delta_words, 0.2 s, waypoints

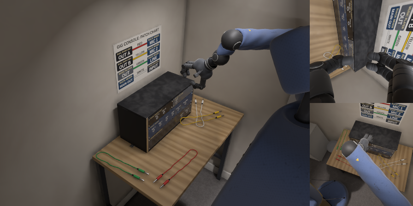R 186 675 1176, -45 73 51, -58 -67 46, 32, tips 0 -31 159, 15 24 160, -15 24 160. Base. Camera 1861, 0 58 82, 100 -1 0

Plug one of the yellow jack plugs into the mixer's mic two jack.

R right 50 down 30 away 30 tipaway 3 cw 3 tipright 5 close 6t500506500i500499500m500499500 B500500500
